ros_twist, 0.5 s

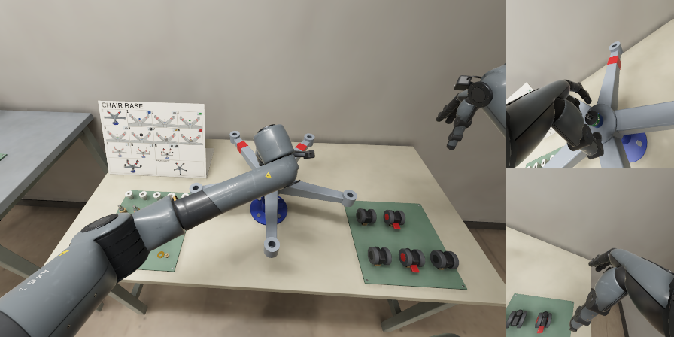R 499 -578 371, 0 -1 -100, 82 -57 0, 96, tips 17 -13 122, 29 106 123, 6 107 125, -18 107 121. L 598 -155 201, -1 -1 -100, -99 12 1, 39, tips 17 -9 115, 27 -84 117, 6 -44 74, -13 -40 66. Base. Head -10 46. Camera 130 -14 711, 69 -12 -72, -18 -98 0

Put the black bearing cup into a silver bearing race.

right_twist: {linear: {x: 0.000, y: 0.000, z: 0.000}, angular: {x: 0.00, y: 0.00, z: 0.00}}
right_gripper: {position: 0.096}
right_thumb: {thumb_x: 0.000, thumb_y: 0.000, thumb_z: 0.000}
right_index: {index_x: 0.000, index_y: 0.000, index_z: 0.000}
right_middle: {middle_x: 0.000, middle_y: 0.000, middle_z: 0.000}
right_ring: {ring_x: 0.000, ring_y: 0.000, ring_z: 0.000}
left_twist: {linear: {x: -0.001, y: 0.001, z: 0.031}, angular: {x: 0.00, y: 0.00, z: 0.00}}
left_gripper: {position: 0.038}
left_thumb: {thumb_x: 0.000, thumb_y: 0.000, thumb_z: 0.000}
left_index: {index_x: 0.000, index_y: 0.000, index_z: 0.000}
left_middle: {middle_x: 0.000, middle_y: 0.000, middle_z: 0.000}
left_ring: {ring_x: 0.000, ring_y: 0.000, ring_z: 0.000}
cmd_vel: {linear: {x: 0.000, y: 0.000}, angular: {z: 0.000}}
head: {pan: 0.00, tilt: 0.00}
